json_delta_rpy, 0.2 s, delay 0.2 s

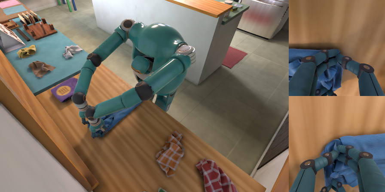R 551 -55 807, -5 5 -100, -99 -9 4, 0, tips 0 -5 141, 12 8 144, -12 7 144. L 563 64 803, -1 -3 -100, 100 7 -2, 0, tips 0 6 141, 12 -6 144, -12 -6 144. Base. Camera 743 642 1761, -47 -48 -74, -71 70 0

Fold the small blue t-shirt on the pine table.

{"right": {"position": {"x": -4.9, "y": 0.4, "z": 12.9}, "rotation": {"roll": 0.4, "pitch": -3.3, "yaw": 0.0}, "index": {"index_x": 0.0, "index_y": -1.4, "index_z": 0.5}}, "left": {"position": {"x": -5.3, "y": -0.5, "z": 13.7}, "rotation": {"roll": -0.5, "pitch": -3.0, "yaw": 0.0}}}
